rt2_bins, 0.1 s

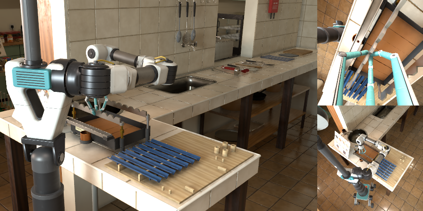R 449 -34 162, -4 2 -100, 87 -49 -5, 1, tips 0 -11 199, 2 4 197, -3 4 197. Base. Camera -1115 -669 743, 93 20 -31, 21 -98 2

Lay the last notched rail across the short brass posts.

0 128 128 126 128 128 128 239 128 128 128 128 128 128 128 128 128 128 128 128
